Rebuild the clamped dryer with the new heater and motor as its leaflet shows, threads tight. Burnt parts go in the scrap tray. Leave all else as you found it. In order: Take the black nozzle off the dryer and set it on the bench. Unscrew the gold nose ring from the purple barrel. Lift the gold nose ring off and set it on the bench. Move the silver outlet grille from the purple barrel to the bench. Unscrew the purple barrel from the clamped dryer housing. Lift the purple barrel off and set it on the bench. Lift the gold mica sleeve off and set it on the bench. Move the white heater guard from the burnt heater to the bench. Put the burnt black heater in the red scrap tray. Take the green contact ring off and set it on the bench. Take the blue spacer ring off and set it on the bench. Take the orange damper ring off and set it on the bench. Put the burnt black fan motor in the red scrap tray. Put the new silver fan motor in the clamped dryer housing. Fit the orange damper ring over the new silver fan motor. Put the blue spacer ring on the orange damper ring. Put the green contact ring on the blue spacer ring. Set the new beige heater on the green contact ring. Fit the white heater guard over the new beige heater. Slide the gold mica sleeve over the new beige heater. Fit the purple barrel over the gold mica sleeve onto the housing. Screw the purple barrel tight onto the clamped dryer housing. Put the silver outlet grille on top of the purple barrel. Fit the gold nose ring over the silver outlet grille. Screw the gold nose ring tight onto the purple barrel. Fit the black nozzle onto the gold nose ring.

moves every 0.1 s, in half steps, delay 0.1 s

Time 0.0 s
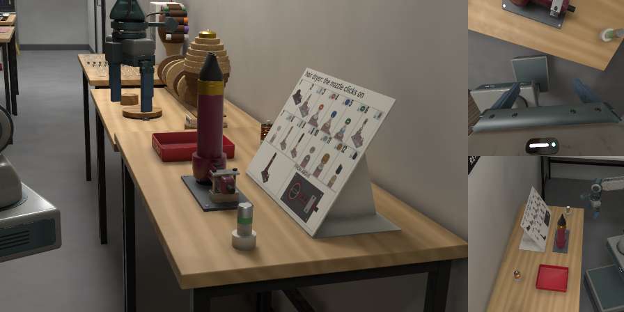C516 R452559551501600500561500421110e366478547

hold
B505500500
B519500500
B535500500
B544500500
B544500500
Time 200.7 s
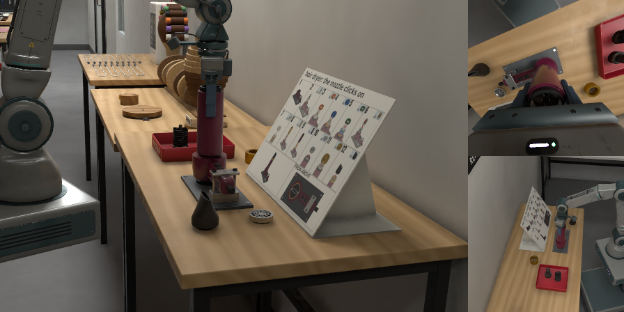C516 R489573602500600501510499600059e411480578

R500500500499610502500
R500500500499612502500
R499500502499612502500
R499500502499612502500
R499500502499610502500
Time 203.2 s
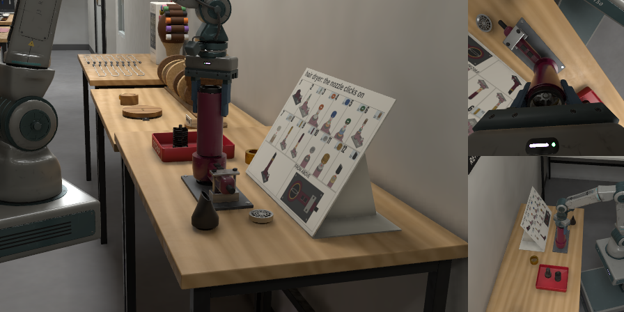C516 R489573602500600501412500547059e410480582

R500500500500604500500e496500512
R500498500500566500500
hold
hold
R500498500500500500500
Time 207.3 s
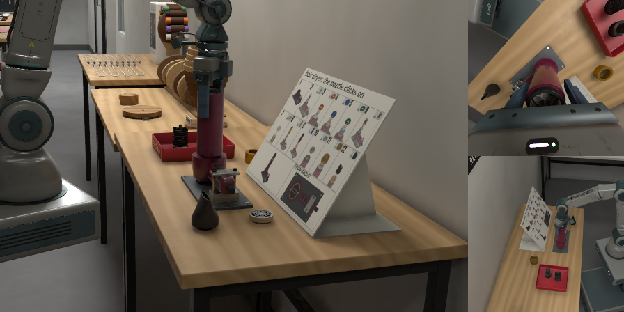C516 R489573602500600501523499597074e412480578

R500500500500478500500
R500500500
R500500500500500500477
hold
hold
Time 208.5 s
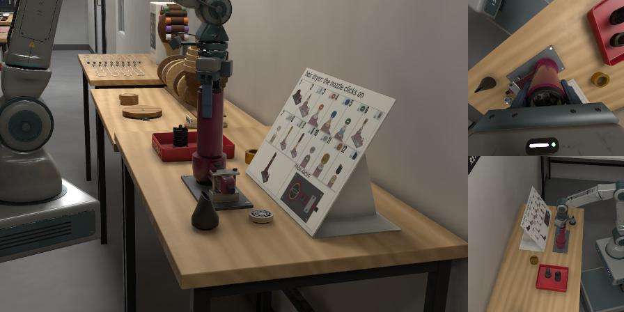C516 R489573602500600501529499596060e412480578

R499500502500612500500
R501500503500612500500
R501500503500612500500
R501500503500612500500
R501500503499612502500
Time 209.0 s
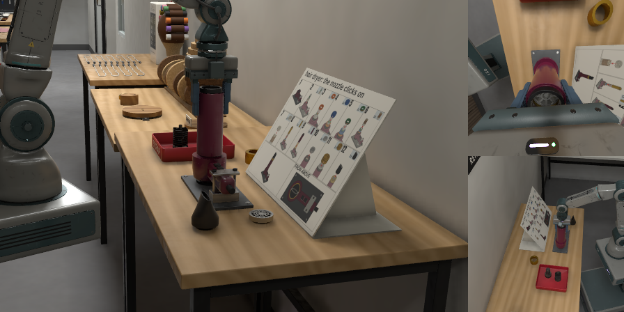C516 R489573602500600501597499523060e411480578

R501500503499612502500
R501500503499612502500
R501500503499612502500
R501500503499612502500
R501500503499612502500
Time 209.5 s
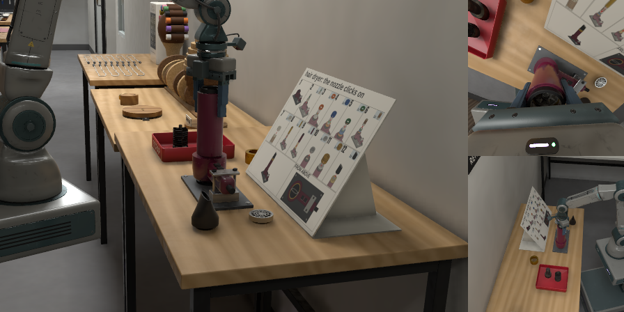C516 R489573602501600501569500428060e411480579

R502498501499612502500
R502498501499612502500
R502498501499612502500
R502498501499612502500
R502498501501612503500
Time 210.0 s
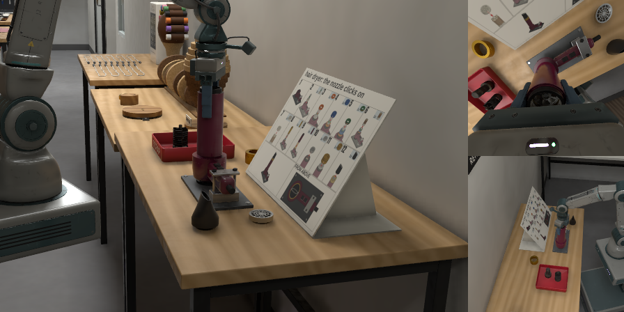C516 R489573602501600501472501404060e410480580

R502498501501612503500
R502498501501612503500
R502498501501612503500
R502498501501612503500
R502498501502612501500
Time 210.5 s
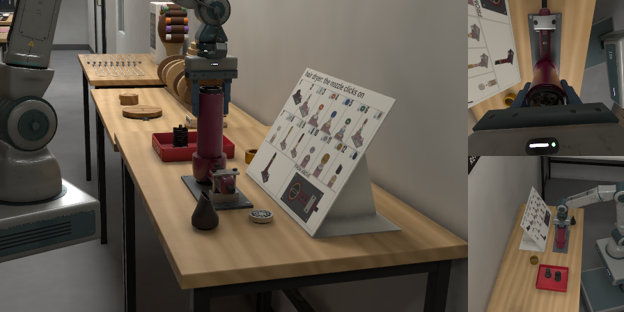C516 R489573602501600500403501476060e410480581

R500498500502612501500
R500498500502612501500
R500498500502612501500
R500498500502604501500
R499498502502564501500
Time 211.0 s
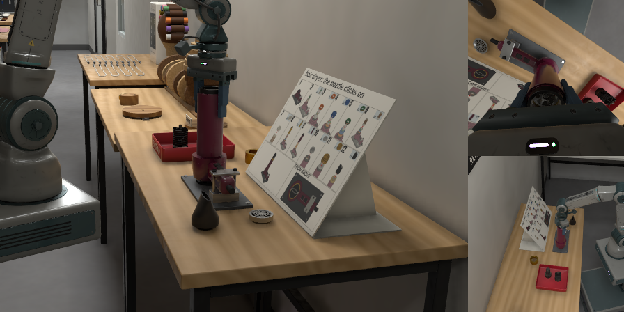C516 R489573602500600500430500572060e410480582

R499498502502524501500
hold
hold
R499498502502498501515
hold
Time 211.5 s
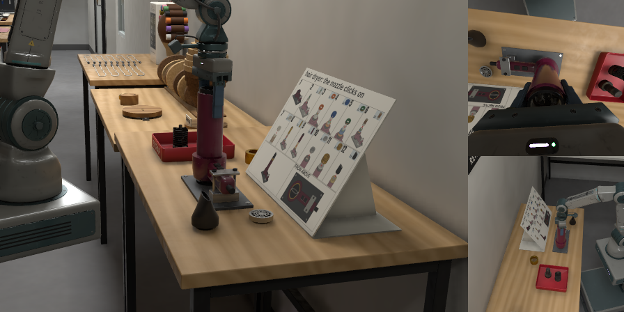C516 R489573602500600500454500589060e410480582

hold
hold
R501500498500494500500
R500500500500458500500
R500500500500418500500
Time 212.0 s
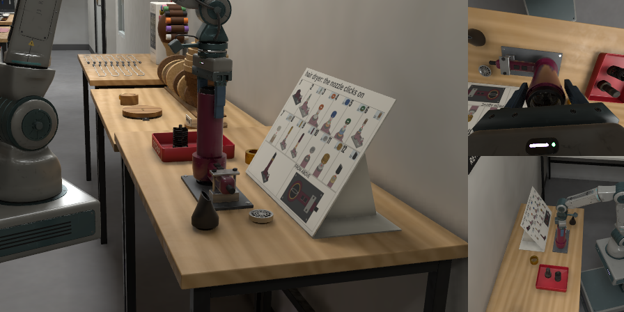C516 R489573602500600501452499588075e410480582

R500500500500400500500
R501500498500396500500
R500500500500396500500
R500500500502396501500
R500500500502396501500
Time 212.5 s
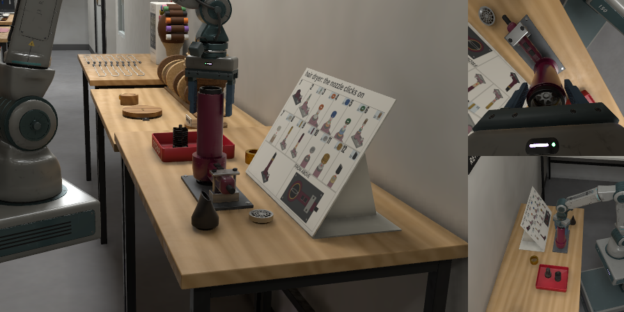C516 R489573602500600500402500519075e411480581

R500500500500396500500
R500500500500396500500
R500500500502396501500
R500500500502396501500
R498500499501396498500
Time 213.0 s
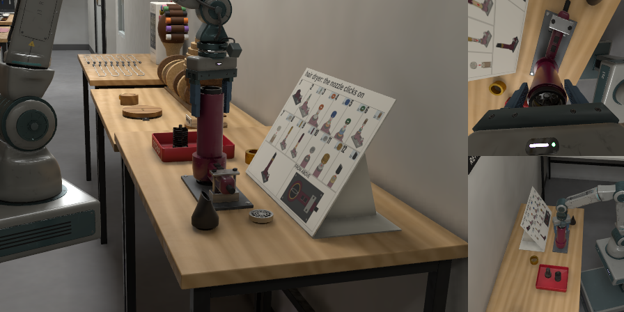C516 R489573602500600501429500429075e411480581

R498500499501396498500
R500500500500396500500
R502500501500396500500
R500500500500398500500
R500498500500396500500
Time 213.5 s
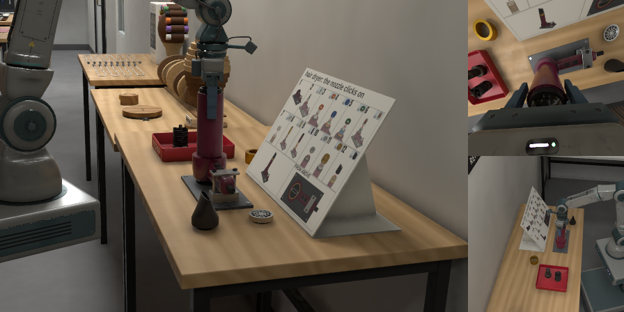C516 R489573602500600501518501402075e411480580

R500500500500396500500
R500500500500396500500
R501500498500396500500
R500500500500396500500
R500500500502396501500
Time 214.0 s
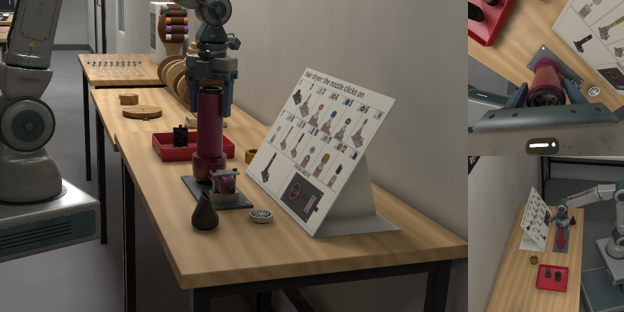C516 R489573602500600500595500469075e412480579

R500500500502396501500
R500500500501398498500
R500500500501396498500
R500498500500396500500
R500500500500396500500
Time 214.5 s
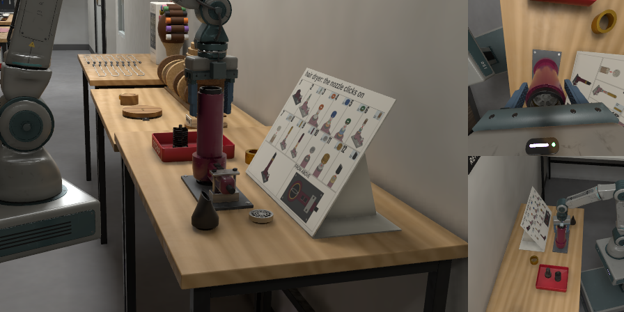C516 R489573602500600501585499553075e412480578

R500500500500396500500
R500500500500396500500
R500500500500404500500
R500500500500440500500
hold
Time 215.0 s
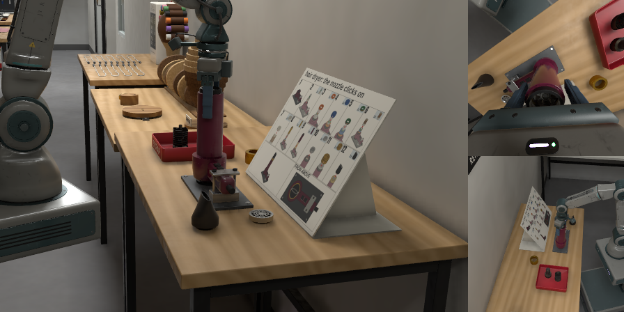C516 R489573602500600500506500600075e412480577

R500500500502496501500
R500500500502500501460
R500500500500500500460
R500500500500500500460
R499500502500500500490
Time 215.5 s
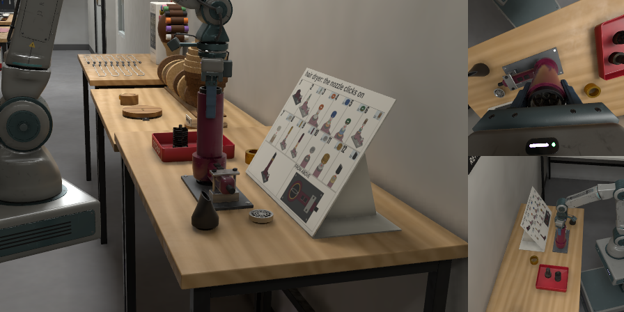C516 R489573602500600501496499600060e412480577

R499500502500500500490
R500500500500500500490
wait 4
R499500502500546500500
R499500502498590499500
R499500502498606499500
R499500502498606499500
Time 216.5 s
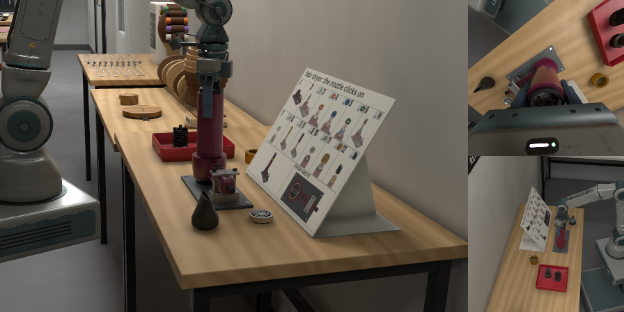C516 R489573602500600501528499596060e412480577

R501500503498608499500
R501500503497608501500
R501500503497608501500
R501500503497608501500
R501500503499608502500
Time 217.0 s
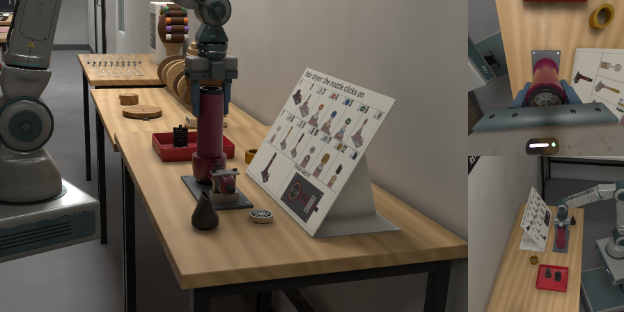C516 R489573602501600502596499528060e411480578

R501500503499608502500
R501500503499606502500
R501500503499608502500
R501500503498608504500
R501500503500608504500e502502513
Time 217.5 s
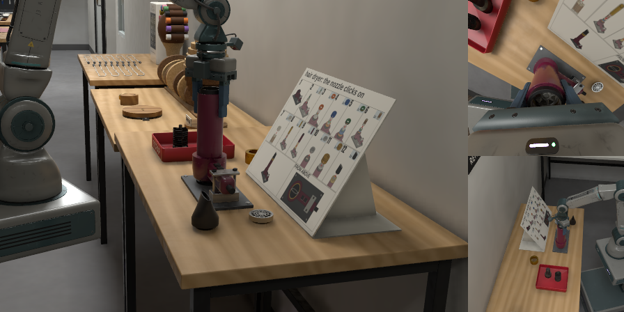C516 R489573602501600501576500435060e411480578

R501500503501608503500
R501500503501608503500
R503500504501608503500
R503500504501608503500
R501500503501608503500
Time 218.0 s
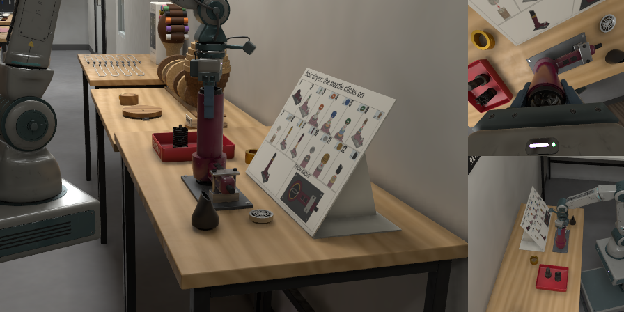C516 R489574602501600500486500401060e410480580

R501500503501602503500
R501500503502580501500
R502500501502554501500
R502500501502528501500
hold
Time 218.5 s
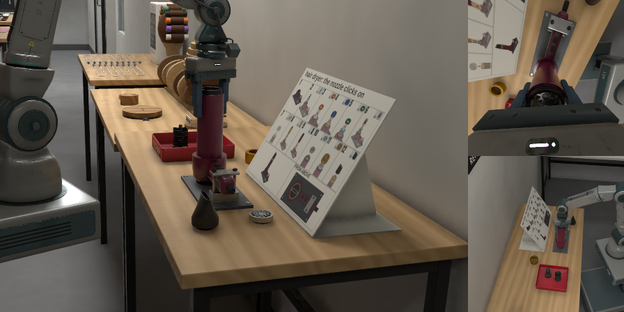C516 R489574602501600500420501440060e410480581

hold
R502498501502508501500
R502498501502514501500
R502498501502516501500
R502498501502514501500
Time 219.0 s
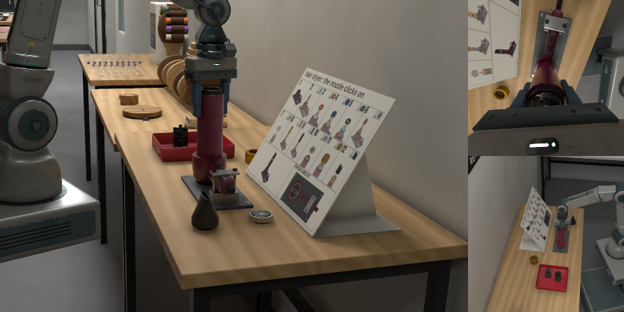C516 R489574602501600500415501447060e410480581

hold
R502498501502508501500
hold
hold
R502498501502506501520
hold
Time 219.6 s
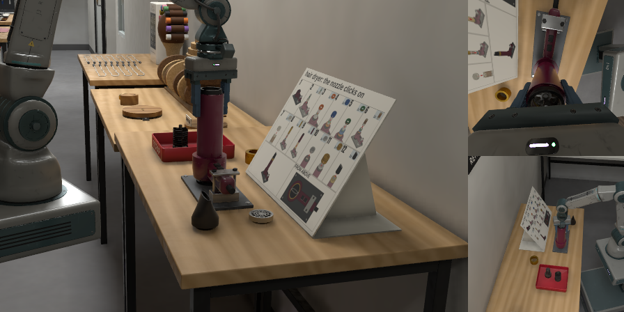C516 R489574602500600500413501450060e411480581

hold
hold
R500486500
R500458500498502499500
R500434500
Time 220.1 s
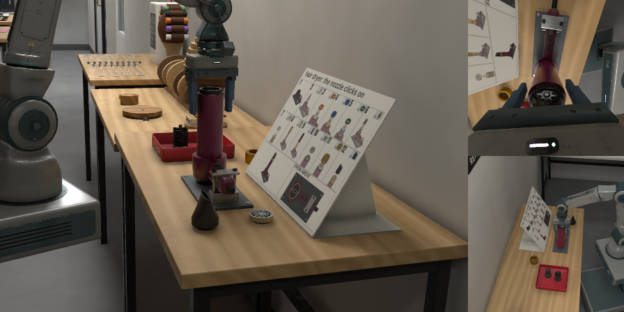C516 R489571602500600501412500452080e410480581

R500420500
R503422495499494502500
R508428486499482502500
R516448470500474500490
R527474449500470500500
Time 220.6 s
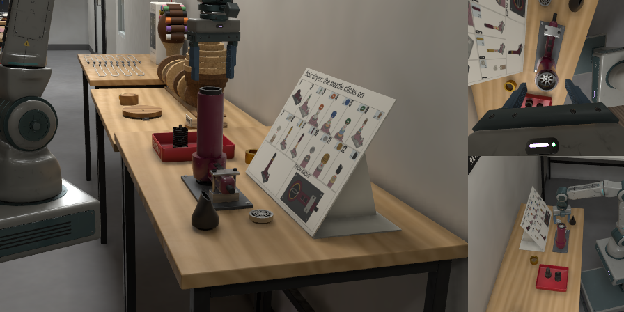C516 R490551600500600500416500445080e406479578

R535502435500466500500
R538526429500464500500
R535540430500464500500
R534548432500464500500
R534552437500464500500
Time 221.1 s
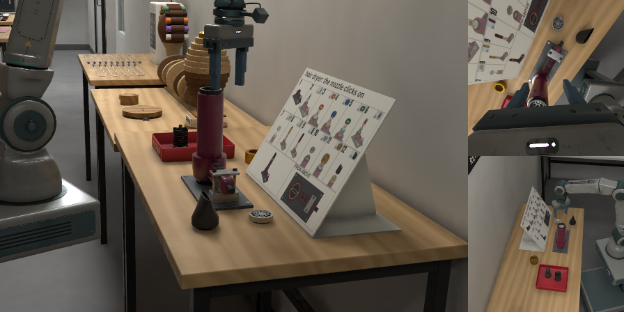C516 R500557581500600500441501419070e414480578

R533554438500464500500
R531556442500464500500
R530560444500464500500
R529564445500464500500
R528566447500464500500
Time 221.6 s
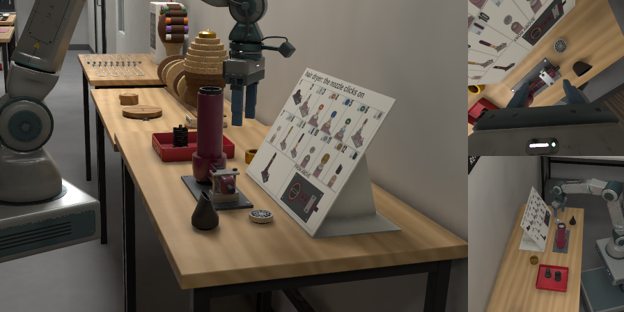C516 R508571566500600501468501405070e424484579

R526568451500464500500
R526570452498464499500
R524572456499462497500
R521574461501462498500
R516576466500464500500
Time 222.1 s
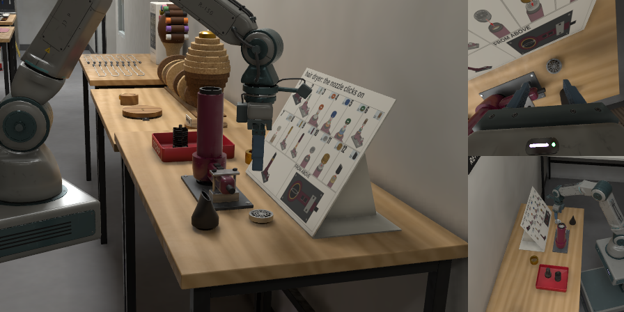C516 R515590553500600500502500400070e439490576

R515578472500466500500
R510568481500472500500
R505548491500480500500
R501526498500488500500
R500510500
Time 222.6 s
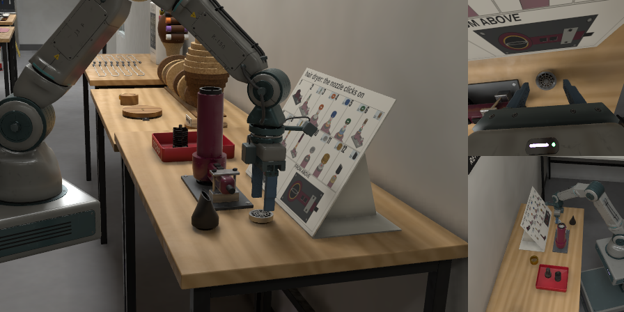C516 R518608548500600500527500404070e450498571

hold
hold
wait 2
R498518499
R498534499
R498530499
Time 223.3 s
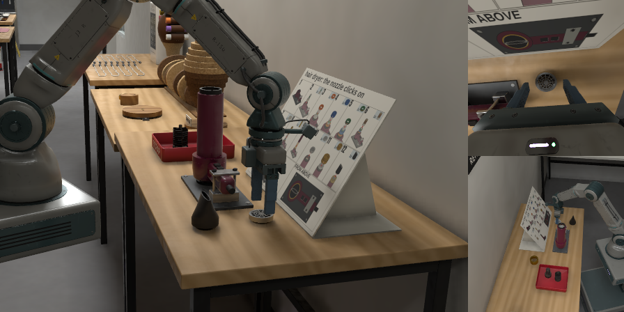C516 R518609548500600500528500404070e451498571

R500512500
R500502500
hold
R500500500500500500474
hold
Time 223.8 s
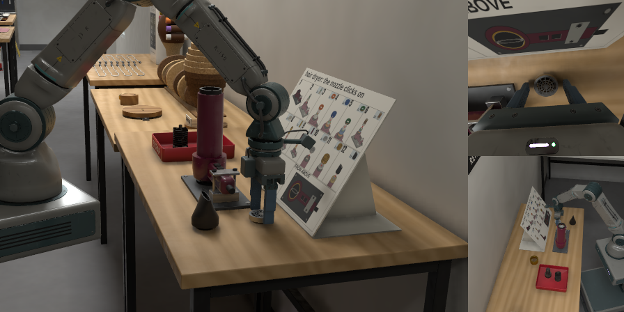C516 R518614548500600500528500404070e453500571

hold
R500500500
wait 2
R500472500
R499444502
R497418505
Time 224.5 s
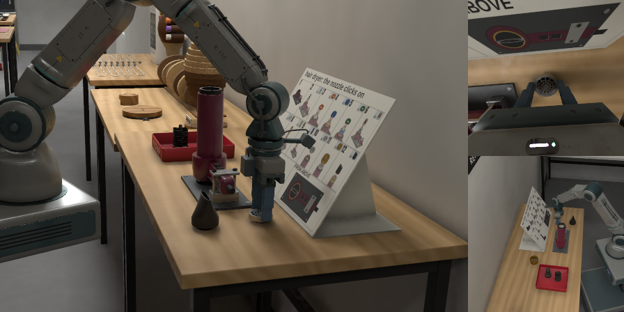C516 R518612548500600500528500404049e452499571

R495406509
R492398514500500500500
R489398521
R484402530
R480408537
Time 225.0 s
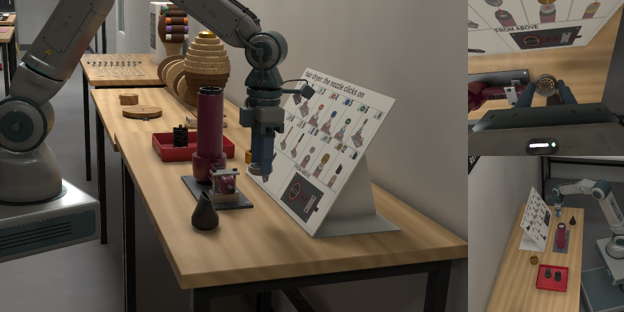C516 R516586551500600500528500404049e439490572

R475412546
R471418555
R468428564500500500500
R465436570
R459446576
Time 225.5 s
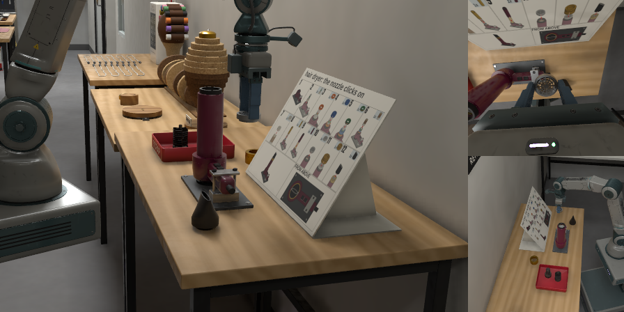C516 R509563564501600500528500404049e424483575

R457456581
R454466586
R455476589
R455488589
R456498586
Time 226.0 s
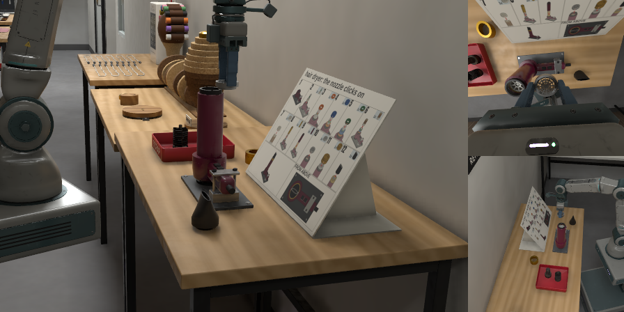C516 R497552587501600500528500404049e411480576

R465508565500500500500
R476514544
R489510521
hold
R500500500
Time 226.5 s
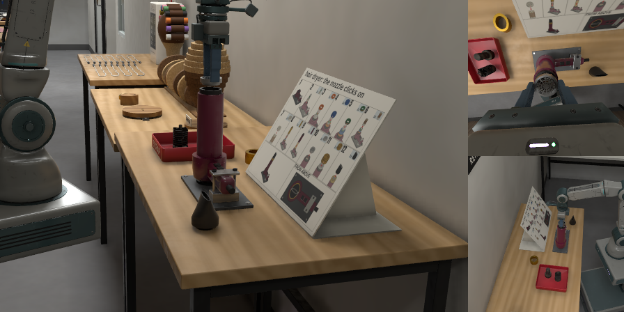C516 R489554602500600500528500404049e406479576

hold
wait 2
R501506498
R501514498
R501518498
R500516500
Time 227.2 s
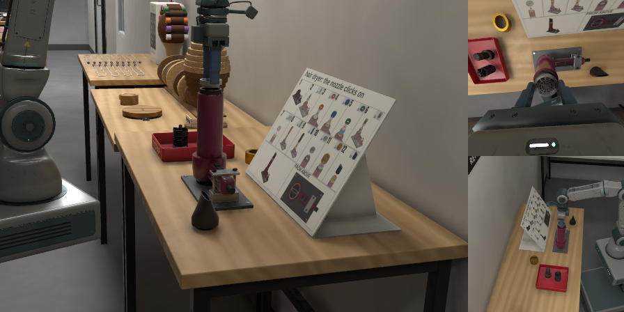C516 R489555602500600500528500404049e406479576

hold
hold
hold
R500500500500500500521
hold
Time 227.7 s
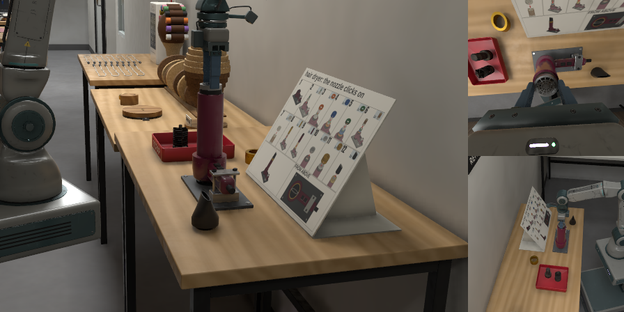C516 R489557602500600500528500404049e407479576

hold
hold
R502486501
R503462504
R509454516500500500510
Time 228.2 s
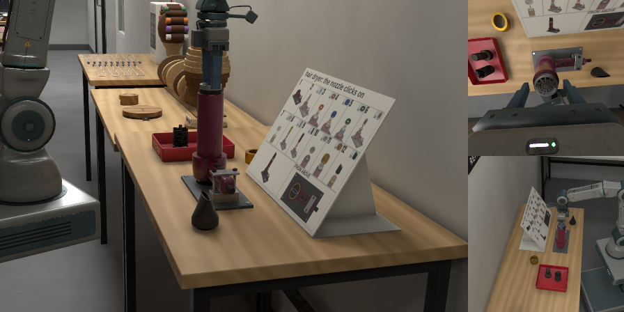C516 R489556602500600500528500404070e407479576

R523462537
R536486560
R545512576
R549534583
R549548583
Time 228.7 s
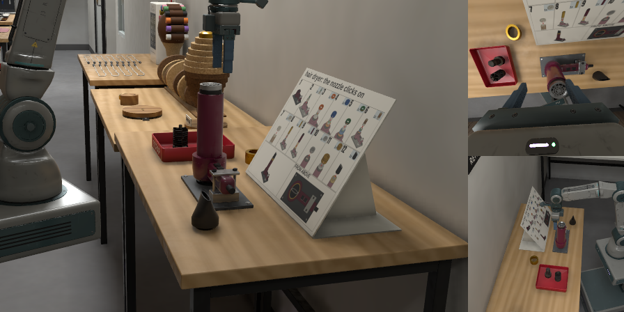C516 R496550614500600500528500404080e415481582

R545556576
R543560573
R540566569
R540574565e550540554
R536578560
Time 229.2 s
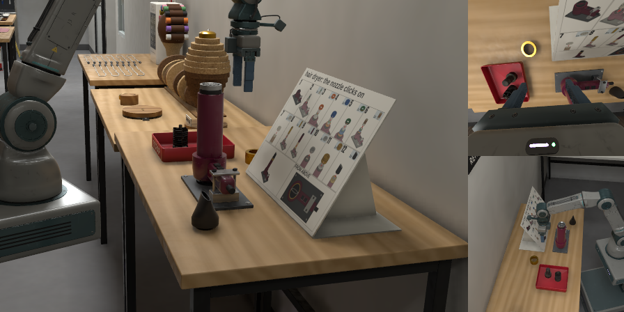C516 R508565635500600500528500404080e431490596

R533582556
R529588547
R524594540
R519592533
R513584523
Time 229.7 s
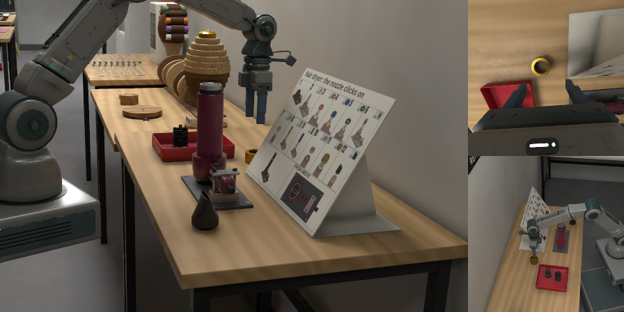C516 R517589649500600500528500404080e444502608

R505568512
R503546504
R500524500
hold
R500500500
